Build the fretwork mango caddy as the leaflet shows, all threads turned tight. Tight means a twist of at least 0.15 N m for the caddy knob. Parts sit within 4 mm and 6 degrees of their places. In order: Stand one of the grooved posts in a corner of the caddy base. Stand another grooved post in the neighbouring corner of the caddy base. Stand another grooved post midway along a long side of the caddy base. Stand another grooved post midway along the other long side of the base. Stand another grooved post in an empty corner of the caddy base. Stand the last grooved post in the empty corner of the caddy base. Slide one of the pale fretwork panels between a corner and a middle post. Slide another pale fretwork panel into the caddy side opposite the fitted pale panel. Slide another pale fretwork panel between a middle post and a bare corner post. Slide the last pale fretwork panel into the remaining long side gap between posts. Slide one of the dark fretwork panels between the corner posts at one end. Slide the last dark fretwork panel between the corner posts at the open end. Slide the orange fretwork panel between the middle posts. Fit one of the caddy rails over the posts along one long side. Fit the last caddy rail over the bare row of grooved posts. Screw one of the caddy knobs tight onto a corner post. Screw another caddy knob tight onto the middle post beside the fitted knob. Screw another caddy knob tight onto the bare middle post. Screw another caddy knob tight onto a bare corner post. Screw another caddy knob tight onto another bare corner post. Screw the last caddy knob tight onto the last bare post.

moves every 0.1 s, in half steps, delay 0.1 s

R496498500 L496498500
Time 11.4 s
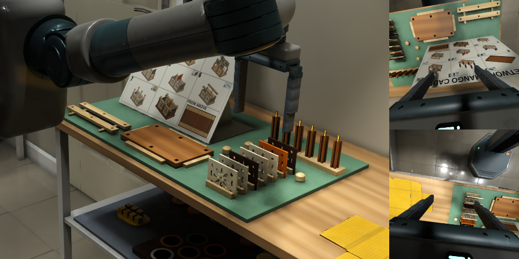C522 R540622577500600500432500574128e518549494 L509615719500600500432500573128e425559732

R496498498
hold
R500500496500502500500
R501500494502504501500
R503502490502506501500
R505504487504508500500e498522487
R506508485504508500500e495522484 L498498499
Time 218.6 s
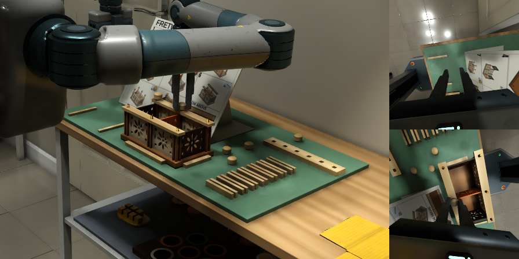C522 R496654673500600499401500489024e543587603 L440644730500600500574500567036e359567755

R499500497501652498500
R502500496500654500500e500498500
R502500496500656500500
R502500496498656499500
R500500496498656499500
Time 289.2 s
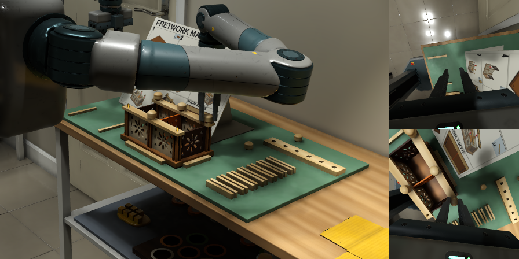C522 R514653654500600500600500499024e549597578 L440644730500600500574500567036e359567755

R499506497500626500500
R501506498500626500500
R501506498500626500500
R499506497500628500500
R499504497500634500500e500508500
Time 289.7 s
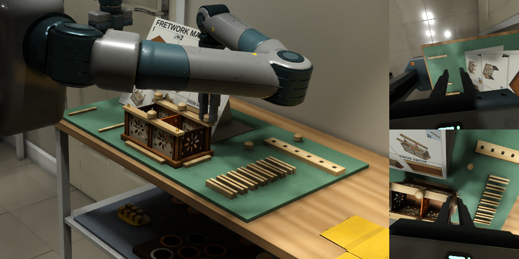C522 R514653654500600500560500420024e549598578 L440644730500600500574500567036e359567755

R499504497500640500500
R499504497500644500500
R499502497500646500500
R499500497500648500500e500506500
R499500497500642500500
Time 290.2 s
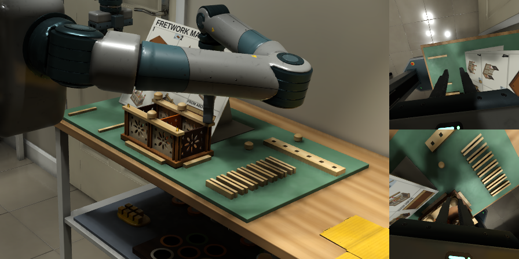C522 R514654654501600500481500402024e549599578 L440644730500600500574500567036e359567755

R499500497500606500500
R498498499500564500500
R498498499
hold
hold
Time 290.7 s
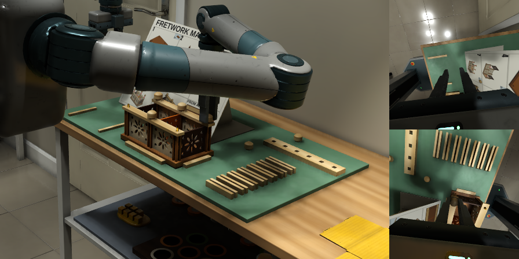C522 R514654654500600500431500427024e549600578 L440644730500600500574500567036e359567755

hold
R499498497502500501512
hold
hold
hold
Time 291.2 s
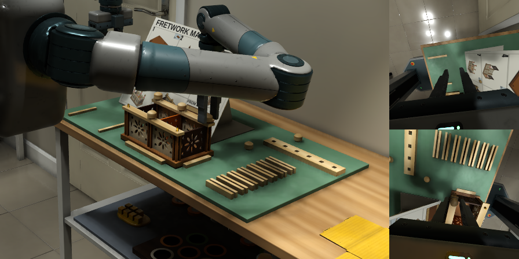C522 R514654654500600500431500428036e549600578 L440644730500600500574500567036e359567755

R498496499
R498478499
R500458500500496500503
R508444502500476500500e503450506
R519444508498450499505e505438503
R543466518498428499500e504452502
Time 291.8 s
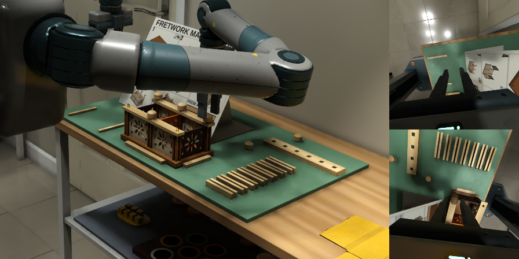C522 R514648654500600500436500424041e550594578 L440644730500600500574500567036e359567755

R564492529500416500500e501480503
R583524539500410500500e499508506
R594548545501406498500e497524510
R594566545501404498500e495532518
R590578543501404498500e494534520
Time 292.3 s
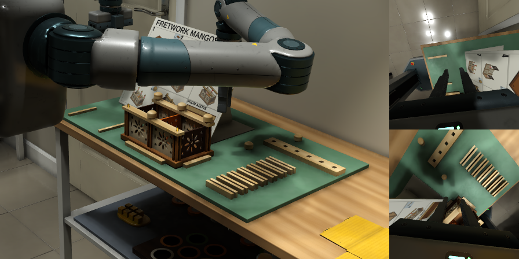C522 R526648660500600500481499402041e550592579 L440644730500600500574500567036e359567755

R580588537501406498500
R570590530503406499500
R550582522503404499500
R534568513503408499500
R517544507501432498500
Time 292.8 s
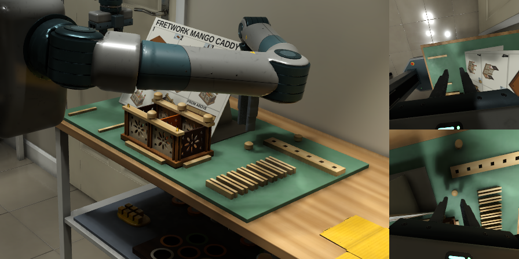C522 R541664667499600499544500410041e548599583 L440644730500600500574500567036e359567755

hold
hold
hold
R499500497
hold
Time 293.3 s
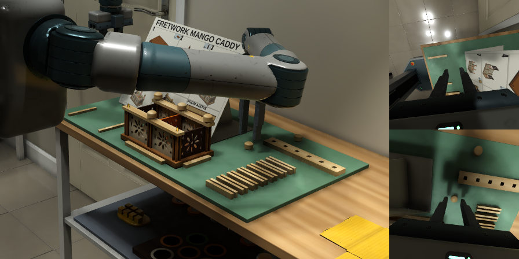C522 R544670668500600500568500427041e548601583 L440644730500600500574500567036e359567755

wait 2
R499518497
R499536497503502499500
R499548497
R501544498
R498532499
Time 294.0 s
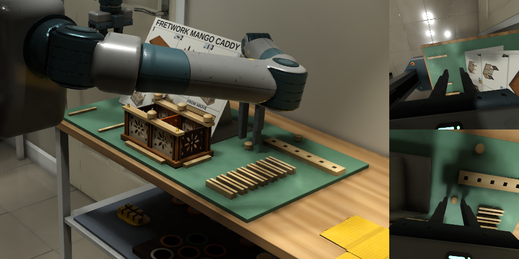C522 R544675668500600500568500426041e548605583 L440644730500600500574500567036e359567755

hold
hold
R499500497500500500460
hold
hold
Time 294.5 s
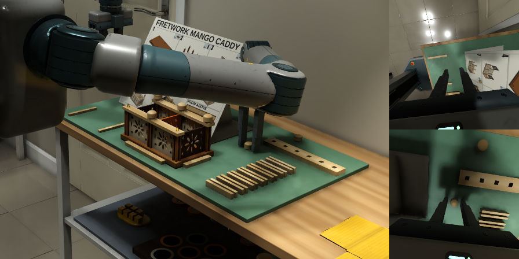C522 R544679668500600501567500426026e547606583 L440644730500600500574500567036e359567755

hold
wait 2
R498474499
R499450497500494500500
R500426496500468500500
R498416490500438500500
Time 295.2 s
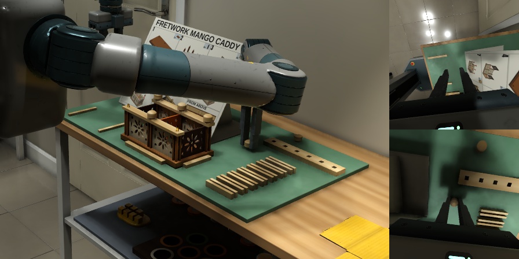C522 R544676668500600501568500427024e548605583 L440644730500600500574500567036e359567755

R496416478500410500500
R494420465500392500500
R489432447498384499500
R484442435498380499500e511464445
R478456425498380499500e509472439
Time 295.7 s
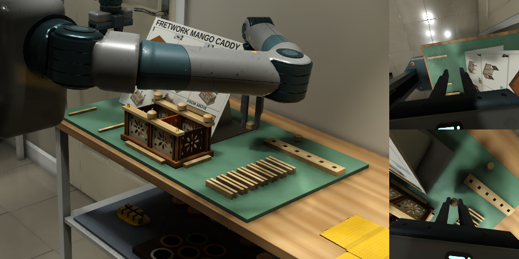C522 R543661664501600501597500474024e549596578 L440644730500600500574500567036e359567755

R474466421500380500500e508478434
R466476419499380502500e506484433
R458480421499378502500
R451482427498378499500
R442480434498378499500
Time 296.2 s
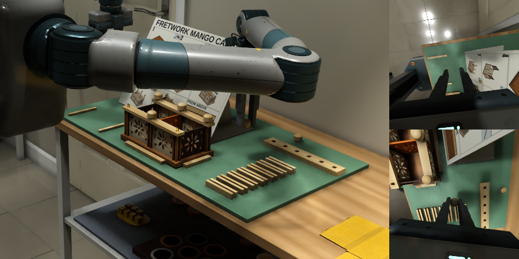C522 R538654649501600501585499552024e551591565 L440644729500600500574500567036e359567755

R434480441498380499500
R427478450497380501500
R421478461497380501500
R419476469497378501500e501486507
R417476477498378499500e501484514
